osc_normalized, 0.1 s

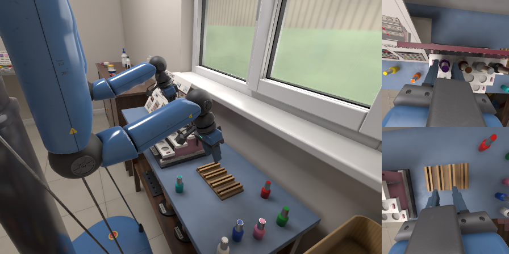R 457 -154 134, 34 4 -94, 11 -99 0, 34. L 473 214 167, 33 -3 -94, -10 -100 0, 34. Base. Camera 112 -607 535, 43 78 -46, 88 -47 3

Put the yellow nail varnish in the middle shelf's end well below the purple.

[0.000, 0.000, 0.000, 0.000, 0.000, 0.000, 0.27, -0.009, 0.032, 0.088, 0.000, 0.000, -0.007, 0.12, 0.000, 0.000, 0.000]
